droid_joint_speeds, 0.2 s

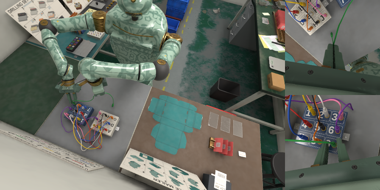R joints 105 57 -109 111 -133 51 -150, 585 -225 77, 55 26 -79, 43 -90 1, 21. L joints 119 4 -92 72 -112 117 -21, 519 -20 238, -1 0 -100, -77 -64 0, 2. Torso joints 259. Base. Camera 762 269 875, -44 -11 -89, -36 93 6

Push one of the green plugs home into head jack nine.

[0.27, 0.28, 0.02, 0.36, 0.12, 0.25, -0.15, 0.81, 0.00, 0.00, 0.00, -0.01, 0.00, 0.00, 0.00, 1.00, 0.000, 0.000, 0.000, 0.00]
